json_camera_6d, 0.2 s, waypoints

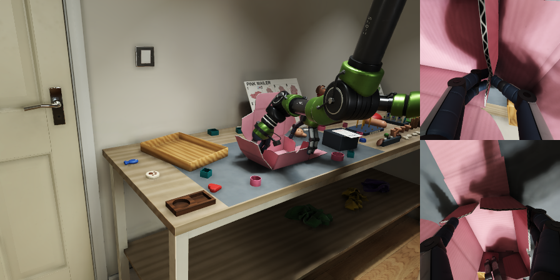R 386 12 1271, -22 88 42, 39 48 -79, 116, tips 0 -66 146, 12 63 146, -12 71 147. L 188 50 1211, -12 72 68, -84 28 -45, 0, tips 0 7 144, 12 -6 147, -12 -7 145. Base. Camera 1277, 3 -95 -32
{"right": {"position": [0.386, 0.012, 1.271], "rotation": [0.896, 0.005, 0.445, 0.389, 0.475, -0.789], "gripper": 0.116, "thumb": [0.000, -0.066, 0.146], "index": [0.012, 0.063, 0.146], "middle": [-0.012, 0.071, 0.147]}, "left": {"position": [0.188, 0.050, 1.211], "rotation": [0.521, 0.632, -0.574, -0.845, 0.285, -0.453], "gripper": 0.000, "thumb": [0.000, 0.007, 0.144], "index": [0.012, -0.006, 0.147], "middle": [-0.012, -0.007, 0.145]}, "base": [0.000, 0.000, 0.000]}

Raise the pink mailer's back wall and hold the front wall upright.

{"right": {"position": [0.387, 0.018, 1.272], "rotation": [0.898, 0.005, 0.440, 0.391, 0.446, -0.805], "gripper": 0.123, "thumb": [0.000, -0.077, 0.143], "index": [0.012, 0.063, 0.147], "middle": [-0.012, 0.064, 0.148]}, "left": {"position": [0.188, 0.050, 1.212], "rotation": [0.524, 0.627, -0.577, -0.844, 0.287, -0.454], "gripper": 0.000, "thumb": [0.000, -0.012, 0.134], "index": [0.012, 0.016, 0.134], "middle": [-0.012, 0.010, 0.137]}, "base": [0.000, 0.000, 0.000]}
